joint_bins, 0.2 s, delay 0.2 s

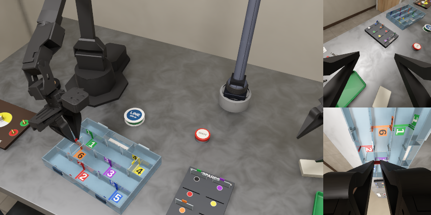R joints 8 -8 125 24 54 -80, 371 -359 110, 14 35 -93, -97 26 -5, 11. L joints 50 -25 139 14 17 164, 281 189 174, 44 -62 -64, -81 -58 0, 66. Camera 796 23 728, -67 -23 -70, -31 95 -1

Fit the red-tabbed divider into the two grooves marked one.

126 108 148 129 124 125 26 128 128 128 128 128 128 255
